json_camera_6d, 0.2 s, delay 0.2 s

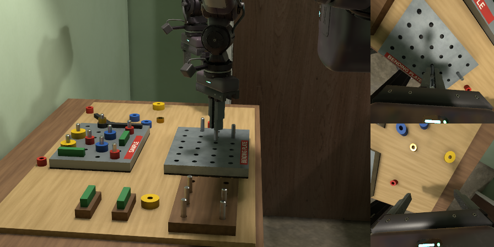R 30 -137 1628, 0 94 33, -40 -30 87, 110. L 74 1 1338, 0 94 33, -54 -28 80, 9. Base. Camera 523, 0 -94 -33
{"right": {"position": [0.030, -0.137, 1.628], "rotation": [-0.917, 0.129, -0.376, -0.398, -0.301, 0.866], "gripper": 0.110}, "left": {"position": [0.074, 0.001, 1.338], "rotation": [-0.844, 0.173, -0.508, -0.536, -0.278, 0.797], "gripper": 0.009}, "base": [0.000, 0.000, 0.000]}

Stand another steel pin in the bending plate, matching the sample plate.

{"right": {"position": [0.030, -0.137, 1.628], "rotation": [-0.918, 0.129, -0.376, -0.398, -0.301, 0.867], "gripper": 0.110}, "left": {"position": [0.074, 0.015, 1.342], "rotation": [-0.844, 0.172, -0.508, -0.536, -0.279, 0.797], "gripper": 0.000}, "base": [0.000, 0.000, 0.000]}
